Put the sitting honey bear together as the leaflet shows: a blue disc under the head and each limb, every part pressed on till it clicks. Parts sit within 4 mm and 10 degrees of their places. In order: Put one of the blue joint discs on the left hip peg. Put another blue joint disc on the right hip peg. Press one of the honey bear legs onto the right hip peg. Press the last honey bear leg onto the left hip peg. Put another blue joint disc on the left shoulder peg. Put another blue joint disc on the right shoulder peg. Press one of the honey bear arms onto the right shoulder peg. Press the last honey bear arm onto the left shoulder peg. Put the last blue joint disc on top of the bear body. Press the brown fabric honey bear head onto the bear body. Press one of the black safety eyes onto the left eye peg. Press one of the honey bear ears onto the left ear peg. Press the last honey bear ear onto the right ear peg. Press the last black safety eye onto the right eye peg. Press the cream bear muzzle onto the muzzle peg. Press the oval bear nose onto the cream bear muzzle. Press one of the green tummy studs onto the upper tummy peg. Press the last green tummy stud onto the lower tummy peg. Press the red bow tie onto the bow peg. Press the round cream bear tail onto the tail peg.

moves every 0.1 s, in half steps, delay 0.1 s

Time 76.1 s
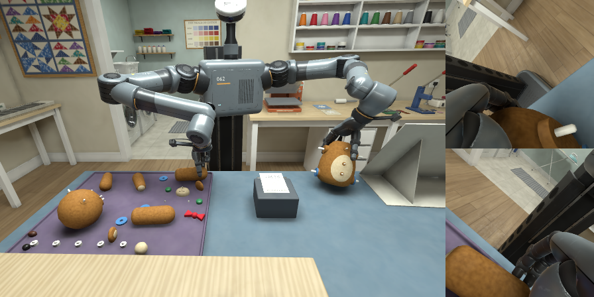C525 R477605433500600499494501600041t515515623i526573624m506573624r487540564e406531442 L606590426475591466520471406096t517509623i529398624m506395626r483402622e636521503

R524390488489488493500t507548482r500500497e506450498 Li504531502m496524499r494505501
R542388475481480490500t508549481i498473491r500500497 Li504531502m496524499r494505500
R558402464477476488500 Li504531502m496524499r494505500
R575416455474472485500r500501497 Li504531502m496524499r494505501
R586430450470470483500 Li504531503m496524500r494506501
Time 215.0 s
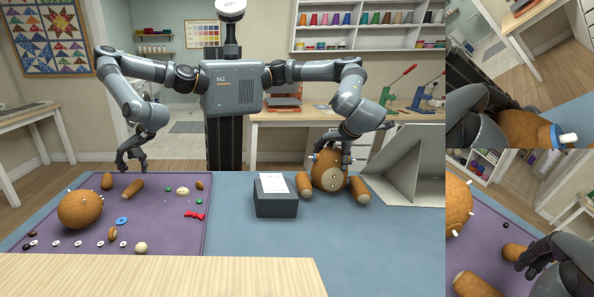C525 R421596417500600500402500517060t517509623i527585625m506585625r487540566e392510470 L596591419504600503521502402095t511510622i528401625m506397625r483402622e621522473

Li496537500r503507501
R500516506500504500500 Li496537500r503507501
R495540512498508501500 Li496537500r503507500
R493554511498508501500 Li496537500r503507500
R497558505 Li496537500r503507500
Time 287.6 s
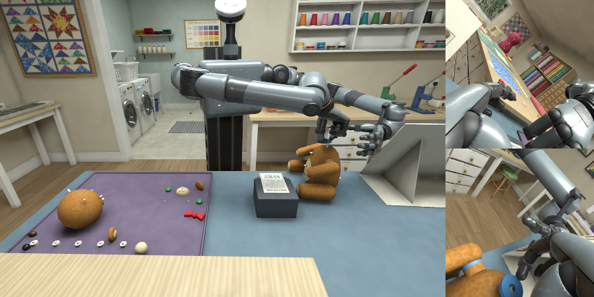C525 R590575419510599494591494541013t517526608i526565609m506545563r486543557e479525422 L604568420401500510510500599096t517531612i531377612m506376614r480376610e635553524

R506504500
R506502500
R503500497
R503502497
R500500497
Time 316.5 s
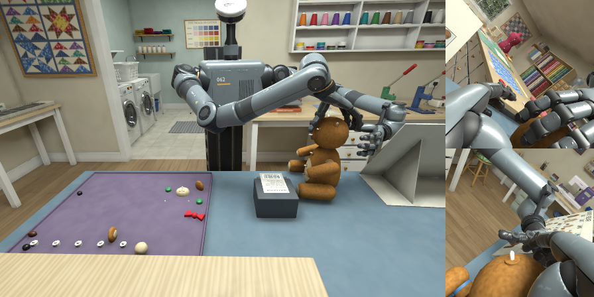C525 R590564422502600500598498518096t517473616i530619615m506620617r481620613e491556433 L605568420401500510510500599096t517531612i531377613m506376614r480376610e635553524

R498462501
R498448501
R498440501
R500446500
R500458500
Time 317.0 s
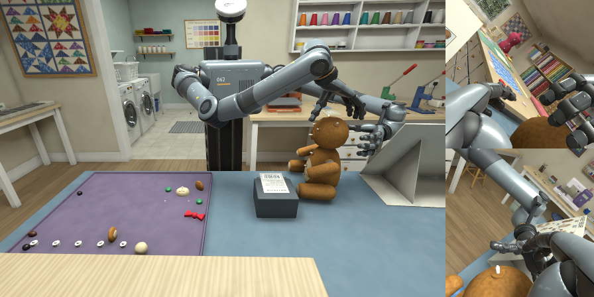C525 R590553422502600500598498518096t517473616i531619615m506620617r481620613e493549431 L605568420401500510510500599096t517531612i531377613m506376614r480376610e635553524

R498478501
hold
hold
hold
Rt500501500i500500501m500499500
Rt500503502i500496503m500484503r501491503
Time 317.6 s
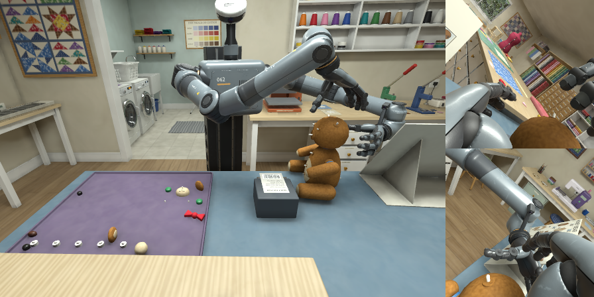C525 R590547422502600500598498518096t517473616i531619615m506620617r481620613e494546431 L605568420401500510510500599096t517531612i531377613m506376614r480376610e635553524

Rt500508504i499491506m500447493r503464504
Rt500510505i499488507m500432472r506428480
Rt500509504i499490505m500446458r505433455
Rm500475467r503462456
Rm500493486r500490476
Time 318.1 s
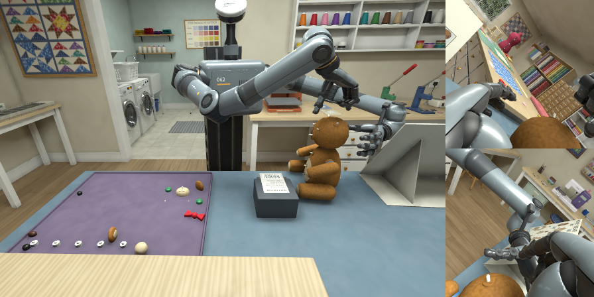C525 R590547422502600500598498518076t517485621i529607623m506548585r487543584e494546431 L605568420401500510510500599096t517531612i531377613m506376614r480376610e635553524

Rm500498494r500498493
Rr500500494
R488494495500504500500t499505502i499489502 L492494496502502499500t500499502i500502501m500502501r500502501
R464482486500514500500t499511502i498484501e465496480 L480486488503508497500e497512484
R432482476500524500500t500511502i499485498e439506471 L467486489503510497500t500499501e493522485
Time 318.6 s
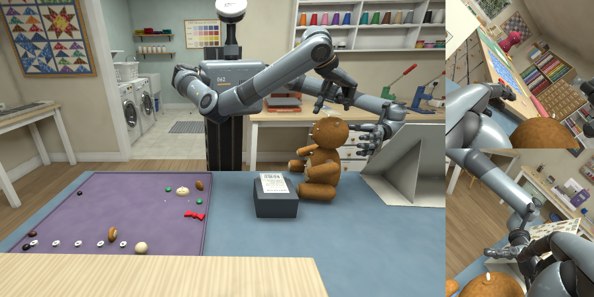C525 R588546421502600500599498515066t517489622i528599625m506544575r487540567e494546430 L604567419401500511511499599096t517530613i531378613m506377614r480377610e635552523

R402492465500530500500t500512501i499488492e420526474 L453492498e493524504
R384504459502534499500i499489485 L451498505e492524515
R380512460503534500500i499489487 L455500506e490526516
R382516463501530502500t500502495i499490492e416550503 L468498506e491520511
R382520463500530503500t500506490i499490498e439568521
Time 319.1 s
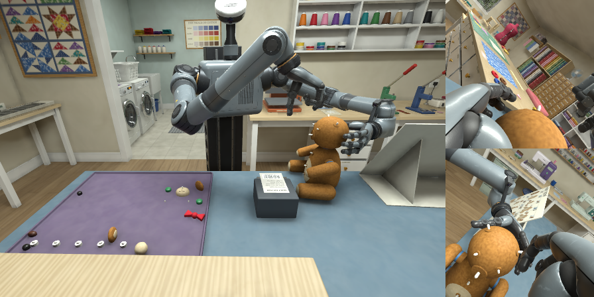C525 R559546412503600500599497485040t517503624i527577610m506544575r487541567e471553425 L592565419401501515515498599096t517530614i531379614m506377615r480378611e633559524

R381524465501530502500t500510485i499495500e448574531
R381526468501528502500t500511487i500496500e446564532
R378526470500528503500t500510492e439552533
R376526471501528502500t500510497e432544534
R377528473501528502500t500502499i500496499e426536537
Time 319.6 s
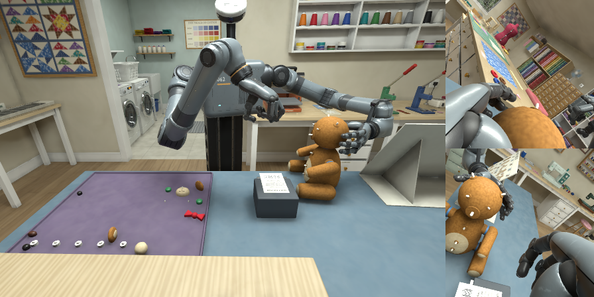C525 R527553403503600499591497459022t517518608i526569609m506544575r487541567e454571433 L591565420401501515515498599096t517530614i531379614m506377615r480378611e632560525

R377530476501528502500t501509498i499488495m500500497r500500498e423532542
R378530480501528502500t500502500i500501500m500500499r500499500e424528549
R378532483500528503500t500503500m500500501r500500501e429526555
R378532486500526503500r500500501
R379532487501526502500i500502501m500500501
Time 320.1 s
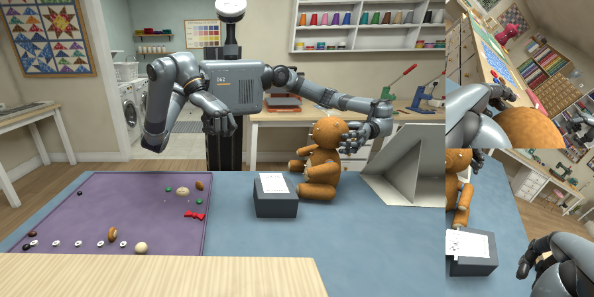C525 R493561398502600499577498436014t517525607i526567608m506544575r487540567e433581446 L591565420401501515515498599096t517530614i531379614m506377615r480378611e632560525

R377534489501528502500
R379536493501528502500
R377536497501528502500e461520572
R378536499501528502500
R378538501501528502500
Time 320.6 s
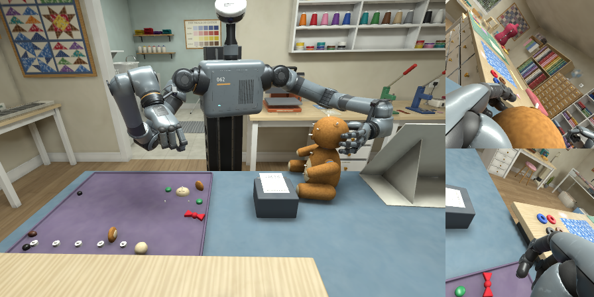C525 R459570396502600499558498418015t517525607i526568609m506544575r487540567e419586466 L591565420401501515515498599096t517530614i531379614m506377615r480378611e632560525

R378538504501526502500
R379538506501526502500
R382540509501528502500
R381542512501528502500
R383540513498528501500e500508550
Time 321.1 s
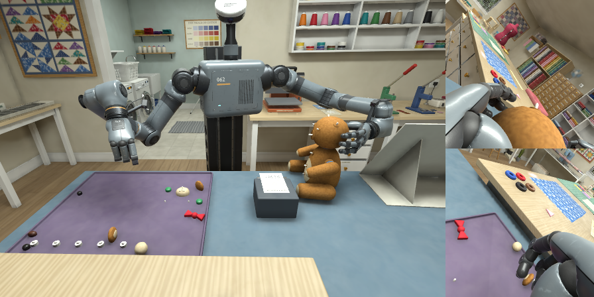C525 R426581399501600500535499406015t517525607i526568609m506544575r487540567e413589484 L591565420401501515515498599096t517530614i531379614m506377615r480378611e632560525

R382542516498528501500e503508544
R384544517501528502500
R382546519501530502500
R386548520501530502500
R389552521501530502500
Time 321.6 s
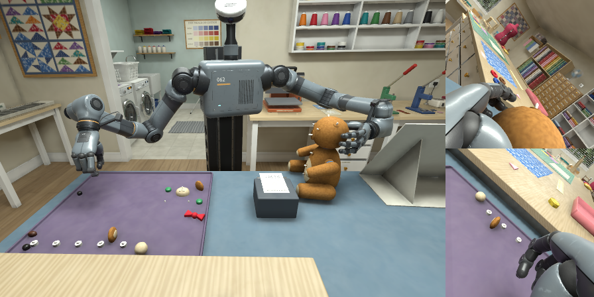C525 R393593404501600500508500400015t517525607i526568609m506544575r487540567e413591496 L591565420401501515515498599096t517530614i531379614m506377615r480378611e632560525

R393556520498532501500
R412556517498530501500
R441550514501522502500
R468534506501514502500
R490516501
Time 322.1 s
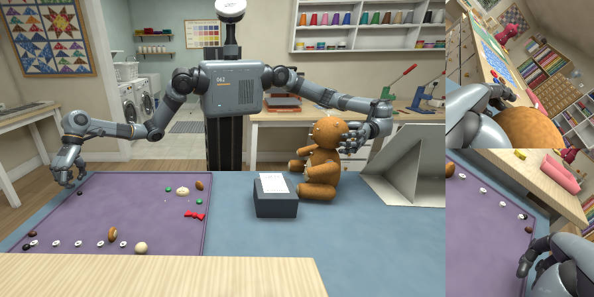C525 R370607409501600500483500401015t517525607i526568609m506544575r487540567e414591501 L591565420401501515515498599096t517530614i531379614m506377615r480378611e632560525

L500500500
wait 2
R500500500
hold
L503502500
hold
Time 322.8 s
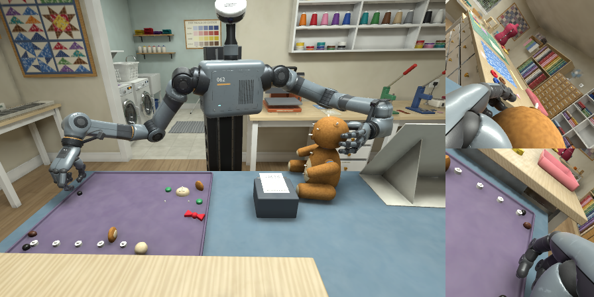C525 R369608409501600500482500402015t517525607i526568609m506544575r487540567e414592502 L591565420401501515515498599096t517530614i531379614m506377615r480378611e632560525

L500500500
hold
hold
R499516498 Lt500497502i500503502m500502502r500502502
R497534500 Lt500491504i499508506m500508506r501507506e496510501
R497540500498500501500 Lt500488506i499511508m500512508r501511508
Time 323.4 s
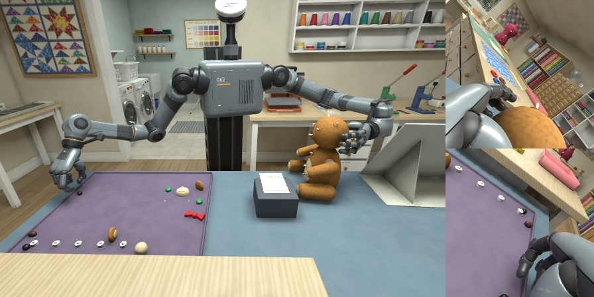C525 R369611409501600500482500402015t517525607i526568609m506544575r487540567e415592502 L592566420401501515515498599096t517528615i531380615m506379616r481379612e632560525

R497536500 Li499512507m500513507r501513508
R500528500 Lt500502500i499514506m500513505r501514505
R500520500 Lt500510494i499514503m500512502r501513502
R500510500 Lt500510494i499510502m500510501r501511500
Li499507500m500500501r500505500
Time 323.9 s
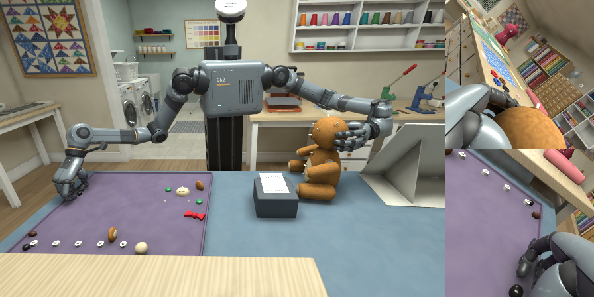C525 R369618409500600499482499402015t517525607i526568609m506544575r487540567e417594503 L591566420401501515515498599096t517526616i528401624m506397624r483399621e632562525

Lt500496502i500503501m500501501r500505500
Lt500481508i499511502m500506500
Lt500465512i498521502m500513500
Ri500501500 Lt500453510i498531500m500517500
Lm500518500r501509501
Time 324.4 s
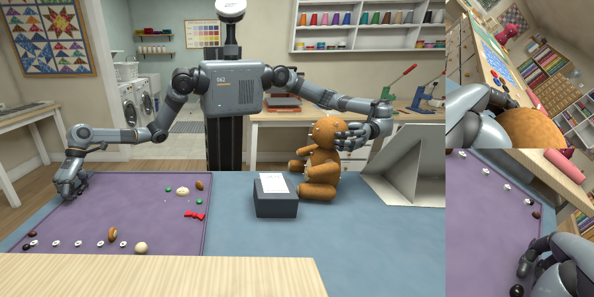C525 R369618409500600499482499402014t517525607i526568609m506544575r487540567e418594503 L592566420401501515515498599096t517521618i528403625m506398625r483404621e632562525

R500502500 Lt500458507i497532500m500519500r501510501
Lt500461505i497533500r501510501
hold
R500502500
hold
Rt500499501i500500501
hold
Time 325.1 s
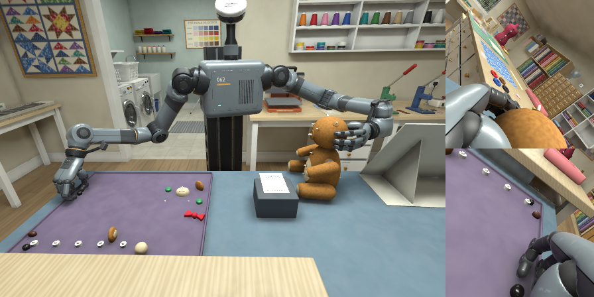C525 R369618409500600499482499402015t517525607i526568609m506544575r487540567e418594503 L592565420401501515515498599096t516518620i528405625m506400625r483406621e632562525

Rt500505500i500495500 Lt501461506i498531499r500509500
Rt500505500
Ri500495500
Ri500495500 Lr500507500
Ri500495500
Rt500501500i500495500
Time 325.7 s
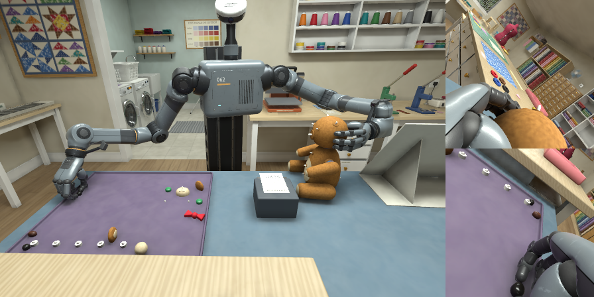C525 R369618409500600499482499402007t517529607i525561609m506544575r487540567e418594503 L592565420401501515515498599096t516518620i528405625m506400625r483406621e632562525

Rt500502500i500495500 Lt502462506
Rt500499500i500499500
Rt501503499i500497498m500500498r500500499
Rt501507497i500494496m500500497r500500497
Rt501510496i499492495m500500497
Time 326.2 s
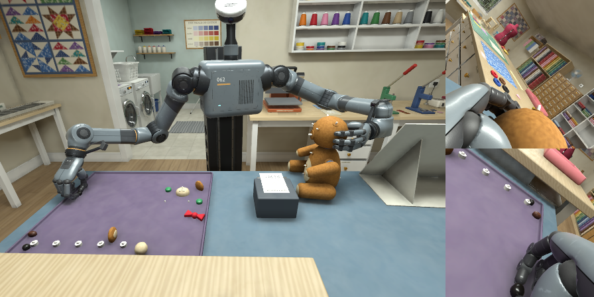C525 R369618409500600499482499402004t517530607i525558608m506544574r487540566e418594503 L592566420401501515515498599096t517518620i528405625m506400625r483407621e632562525

Rm500500497r500500497 Lt501464506m500518500r500506501
Rt501510497i499491496m500500497r500500497
Rt502509497m500500497r500500497
R500502500t502508498i499492497m500500497r500500497 Li498531499r500508500
Rt503508497i499491495m500500497r500500497
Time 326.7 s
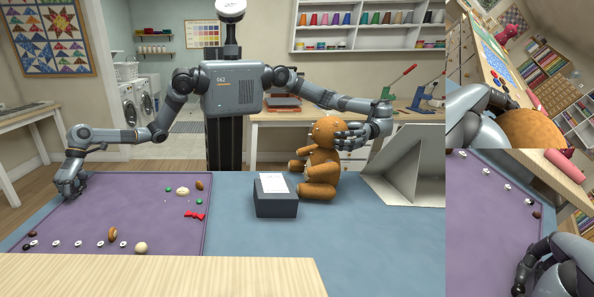C525 R369619409500600499482499402002t516532606i525557608m506544569r487540561e418594503 L592565420401501515515498599096t517518620i528405625m506400625r483406622e632562525

Rt503507498i499492496m500500497
Rt503509497i499491495m500500497r500501498 Lt501465506i498531499r500508500
Rm500500497r500501498
hold
Rm500501498r500501499 Lt501466506i498531499r500507500
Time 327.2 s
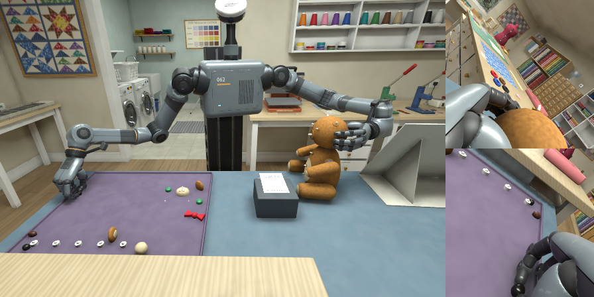C525 R369619409500600499482499402002t516532606i525557608m506544564r487541557e418594503 L592566420401501515515498599096t517518620i528405625m506400625r483407621e632562525

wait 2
R506474500502498499500
R517448499499496496500
R549436495494488487500t504508497r500501499 Lt500466506i498531499r500506501
R583436493492478478500t503505498i499494497
R602444490492476475500t503504499i499495498 Li498531499r500507501
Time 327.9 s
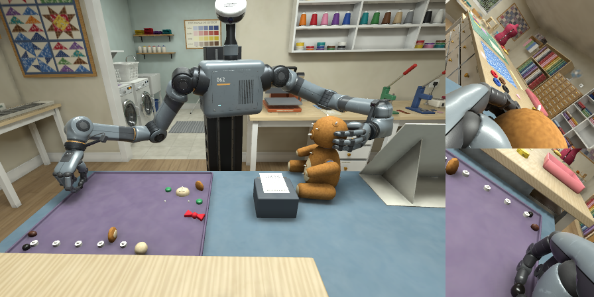C525 R375610408505600498487498401002t516532607i525557608m506545563r486542557e416593502 L591566420401501515515498599096t517518620i528405625m506400625r483407621e632562525

R612452489492476475500t503505498i500494497 Li498531499r500508500
R614458489492478475500t503506498i500493496
R613460491492480475500t502508497i499492495e531518481
R616462491492478475500t502509497i499491495
R618464491492478475500t502510496i499490494
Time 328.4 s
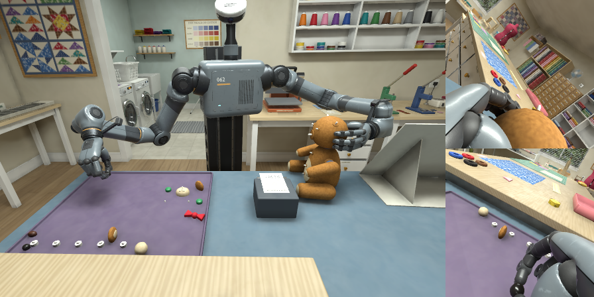C525 R405596405527596493507491401003t517531607i525557609m506545563r486543556e421596499 L591565420401501515515498599096t517518620i528405625m506400626r483407621e632562525

R618466494493480477500
R617468493492480478500
R617470495492480478500e546518480
R618470497492480478500e550518479
R618470497492480478500e539512488
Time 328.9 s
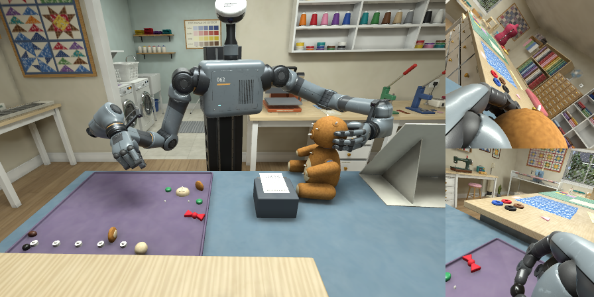C525 R438587403548588493523481405003t517532607i525557608m506545563r486543556e432601494 L591566420401501515515498599096t517518620i528405625m506400626r483407621e632562525

R618470497492480478500t503508497i499491495e520504496
R618472500492480478500t503510497e504500502
R618474503493480480500e506502500
R618474503493480480500e506502495
R619474501492482478500t503509496i499490494e515504490
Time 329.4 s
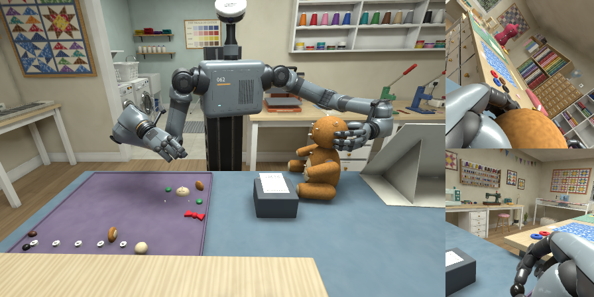C525 R471579402564576498536468412003t517532607i525557609m506545563r486543556e437603492 L591565420401501515515498599096t517518620i528405625m506400626r483407621e632562525

R620476503492482478500e512502487
R620476506493480477500e519502482 Li498531499r499507501
R619478507493480477500e517502477 Li498531499r499507501
R619478507492482478500e512500474 Li498531499r499508500
R620480508492482478500e518500469 Li498531499r499507500
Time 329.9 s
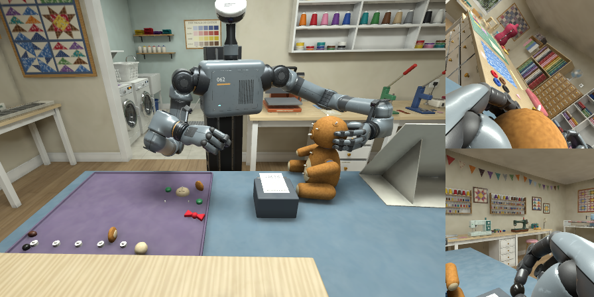C525 R505571403578562507543454422003t517532607i525557609m506545563r486543556e441603487 L592566420401501515515498599096t517518620i528405625m506400626r483407622e632562525

R620480508492480478500e521498463 Li498531499r499507500
R618482510492480478500e527496461 Li498531499r499508500
R620484511492480478500e532494457 Li498531499r499508500
R622484514491480477500e528490450 Li498531499r499508500
R622486514491480477500e527484443 Li498531499r499507501
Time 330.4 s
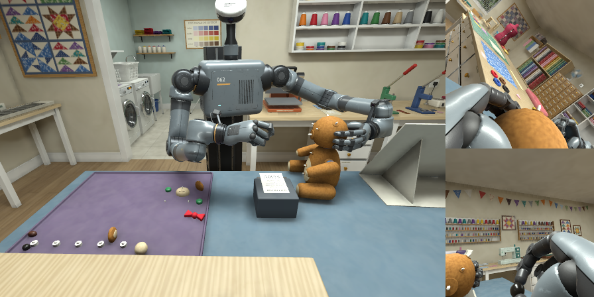C525 R539565406586546520547440435003t517532607i525557609m506545563r486543556e447602476 L592566420401501515515498599096t517518620i528405625m506400626r483407621e632562525

R619492514492480475500e539482444 Li498531499r499506501
R614496516493482477500e551482452 Li498531499r499507501
R591500515493486482500e547484466 Li498531499r499507500
R564504511495492488500e533488477 Li498531499r499507500
R531504505 Li498531499r499507500
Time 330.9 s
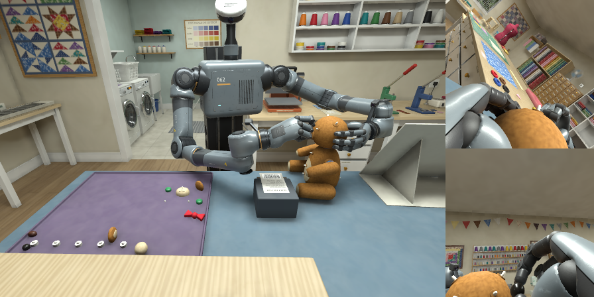C525 R570562411589530534544426449002t517532607i525557609m506545563r486543556e458597461 L592566420401501515515498599096t517518620i528405625m506400626r483407622e632561525

R508502501 Li498531499r499507500
Rt503508497i499492495 Li498531499r499507500
Rt503504499i499494497 Li498530499r499507500
Rt503503499i500495498 Li498530499r499507500
R501500504 Lt499465506i498530499r499508501
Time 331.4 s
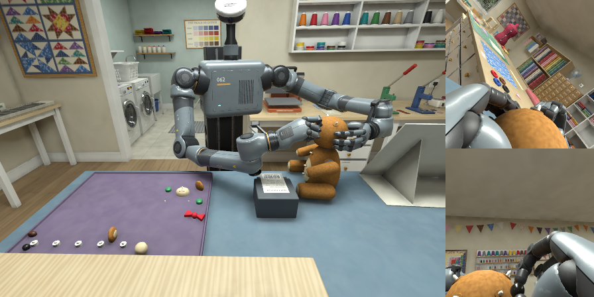C525 R574562411590528534543425450003t517532607i525557609m506545563r486543556e460596460 L592566420401501515515498599096t517518620i528405625m506400626r483407622e632562525

R502500509e490498495 Li498530499r499507501
R503498510e486496493 Li498530499r499507501
R503498510e490498495 Li498530499r499507500
R505498512499502498500e492498496 Li498530499r499506500
R504498507e490498495 Li498530499r499506500
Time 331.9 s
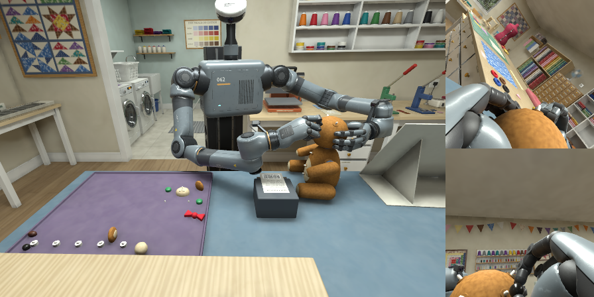C525 R575562413590528534543425450004t518531608i525557609m506545563r486543556e458596459 L592566420401501515515498599096t516518620i528405625m506400626r483407622e632562525

R505500506 Lt500465506i498530499r499507500
R507502505 Li498530499r499507500
R507502502 Li498530499r499507500
R506500500 Li498530499r499507501
R504500499 Li498530499r499508501
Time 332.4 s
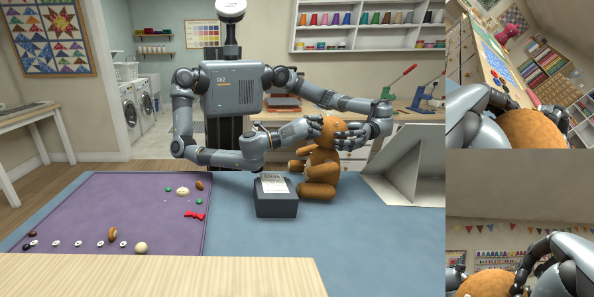C525 R576562415590528533542424450004t518531608i525557609m506545563r486543556e458596459 L592566420401501515515498599096t516518620i528405625m506400626r483407621e632562525

R504500499 Li498530499r499507501
R504500499 Li498530499r499506500
Li498530499r499506500
R504500502 Li498530499r499506500
R505502503 Li498530499r499507500
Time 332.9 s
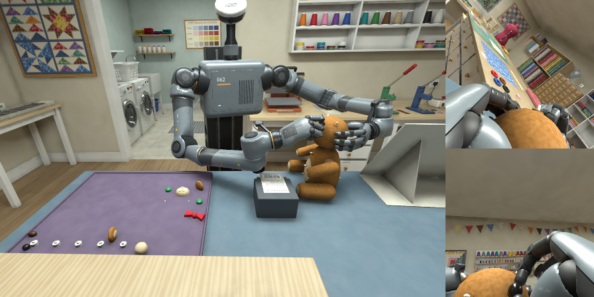C525 R577563414590528533542424450004t519530608i525557609m506545563r486543556e459595459 L592566420401501515515498599096t516518620i528405625m506400626r483407622e632562525

R508502504t500506498e497494490 Li498530499r499507500
R508502504t500507498i499495497 Li498530499r499507500
R497500500t501508497i500494497e504502505 L500500500i498530499r499507501
R497500500 Li498530499r499507501
Li498530499r499507501
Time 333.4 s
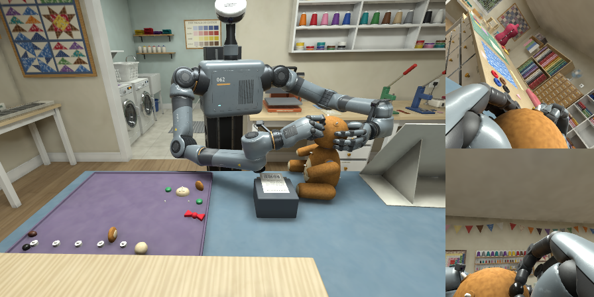C525 R578563415590528533542424450003t517531607i525556608m506545563r486543556e459595458 L592566420401501515515498599096t516518620i528405625m506400626r483407622e632562525

Li498530499r499506500
Li498530499r499506500
Li498530499r498506500
Rt501504499i500497498 Li498530499r499507500
R500500500500500503500 Li498530499r499507500
Li498530499r499507501
Li498530499r499507501
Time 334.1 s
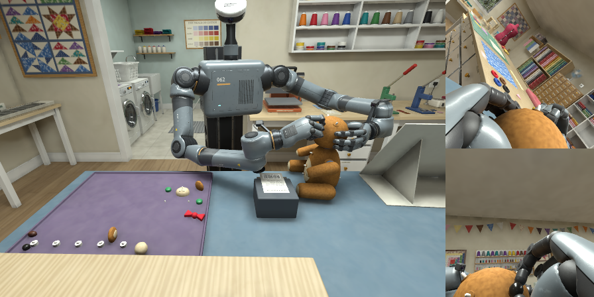C525 R578563415590528533542424450003t517531607i525557608m506545563r486543556e458595458 L592566420401501515515498599096t516518620i528405625m506400626r483407622e632562525

R502500499 Li498530499r499507501
R504502499 Li498530499r498506500
R507502502i500496498e499496493 Li498530499r498506500
R508504504t501506498i500495498e497496490 Li498530499r498506500
R508504504t501507498i499494498e499496493 Lt501465506i498530499r498507500
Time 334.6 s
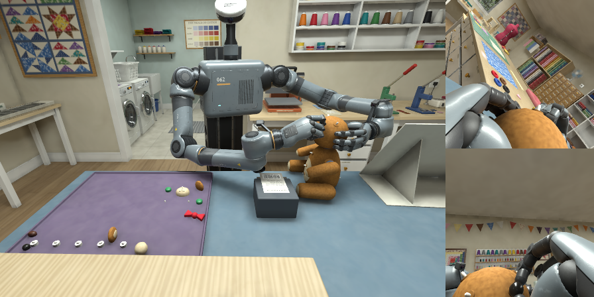C525 R578563415590529533542425450003t518531607i525557608m506545563r486543556e458595457 L592566420401501515515498599096t516518620i528405625m506400626r483407622e632562525

R500500500t501508497i499493497e501500502 L500500500500500500500i498530499r498507500
Li498530499r498507500
Rt502509497i499492496 Li498530499r498507501
Li498531499r498507501
Li498531499r498507501
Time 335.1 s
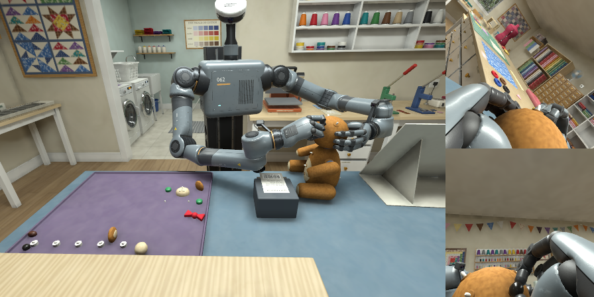C525 R578563414590529533543425450002t517532607i525556608m506545563r486543556e458594457 L592566419401501514514498599096t517518620i528405625m506400626r483407622e632562525

Li498530499r498506500
Li498530499r498506500
R510504505 Li499531499r498506500
R516506507t502510496i499492496 Li499531499r498506500
R518506509t503511496i499491496 Li499530499m500517500r498506500
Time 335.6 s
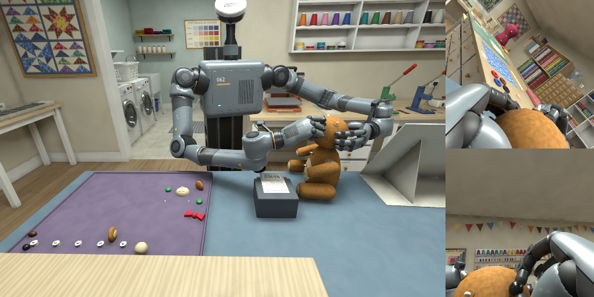C525 R579563415590529533542425450000t517533606i525555607m506545563r486543556e458594457 L592566420401501515515498599096t516519620i528406625m506401626r483407622e632562525

R515504508t502510496i499490495 Li499530499r498506500
R511502509t502509497i499490494 Li499530499r498507500
R511504509t502508496i499489493 Li499530499r498507500
R512506511t503510495i499488492 Li499530499r498506500
R513506512t503510495i499487492 Lt501465507i499530499r498505500
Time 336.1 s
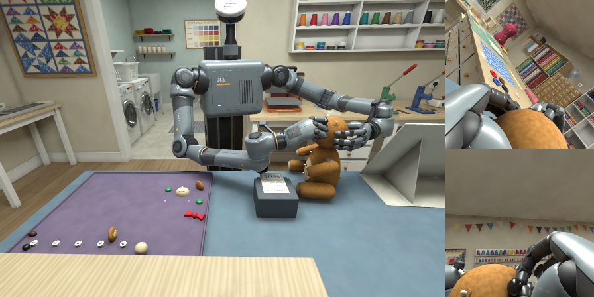C525 R581563415590528533542425449000t517541603i524551606m506545563r486543556e460594457 L592565420401501516516499599096t516519619i528406626m506401626r483408622e632562525

Rt503513494i499485491 Li499529499r498505500
Li499529499r498504500
Ri499484491 Li499528499m500515500r498502500
Rt504513493i499484490 Li499528499r498501500
R500500500500500500500t504514493 Lt501464507i499528499r498502500
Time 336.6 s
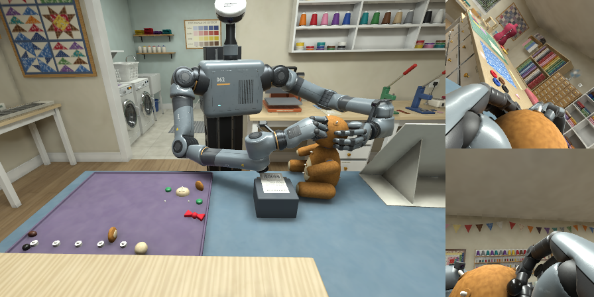C525 R581563415590528533542425449000t517542604i524551606m506545563r486543556e460594457 L592565420401501515515499599096t516521619i528407626m506402626r483408622e632562525

R497502500i499483489 Li499528499r498503501
R495502504498500501500t504515492 Li499528499r498503501
Rt504516491i498483487 Li499528499r498505501
Li499528499r498506500
R501502504i499482487 Li499528499r498505500
